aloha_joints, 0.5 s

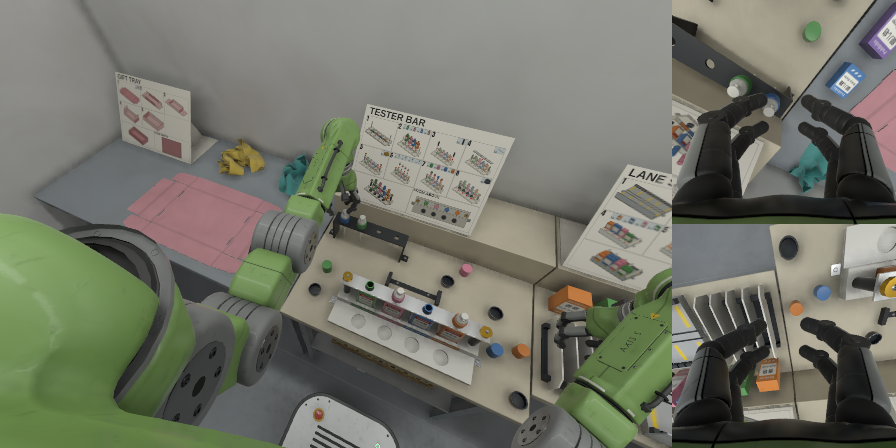R joints 27 -9 64 57 120 148 12, 467 -389 196, 0 0 -100, 14 99 0, 37, tips 18 -26 147, 18 26 147, -18 26 146, -18 -26 147. L joints 5 23 52 23 43 -123 -21, 623 248 192, -2 -1 -100, -53 85 0, 37, tips 18 26 147, 18 -26 147, -18 -26 146, -18 26 146. Torso joints 810. Base. Camera 103 30 849, 55 24 -80, 40 -92 0
[0.095, 0.409, 0.915, 0.395, 0.753, -2.152, -0.361, 0.29, 0.018, 0.026, 0.147, 0.018, -0.026, 0.147, -0.018, -0.026, 0.146, -0.018, 0.026, 0.146, 0.464, -0.153, 1.124, 0.995, 2.099, 2.580, 0.202, 0.29, 0.018, -0.026, 0.147, 0.018, 0.026, 0.147, -0.018, 0.026, 0.146, -0.018, -0.026, 0.147, 0.810, 0.000, 0.000, 0.000]

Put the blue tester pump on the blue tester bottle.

[0.093, 0.672, 0.600, 0.345, 0.647, -1.966, -0.248, 0.29, 0.018, 0.026, 0.147, 0.018, -0.027, 0.147, -0.018, -0.026, 0.147, -0.018, 0.026, 0.147, 0.466, -0.157, 1.126, 0.996, 2.098, 2.581, 0.201, 0.29, 0.018, -0.026, 0.147, 0.018, 0.026, 0.147, -0.018, 0.026, 0.146, -0.018, -0.026, 0.147, 0.810, 0.000, 0.000, 0.000]
